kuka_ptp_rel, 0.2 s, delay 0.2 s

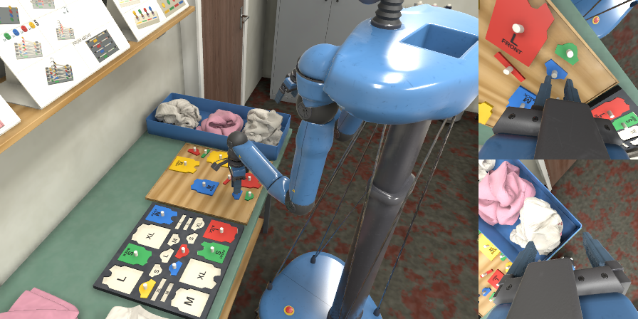R joints 12 10 125 0 -110 0, 517 -308 227, 41 -9 -91, -21 -98 0, 94. L joints -7 -5 114 0 -109 -118, 394 177 61, 0 1 -100, -82 58 1, 28. Torso joints 717. Base. Camera -355 1058 1105, 51 -60 -62, -75 -66 2

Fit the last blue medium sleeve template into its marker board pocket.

R: PTP_REL {A1 0.03, A2 0.04, A3 -0.10, A4 0.03, A5 0.04, A6 -0.02}
L: PTP_REL {A1 -0.06, A2 0.37, A3 -0.39, A4 0.15, A5 -0.23, A6 -0.06}
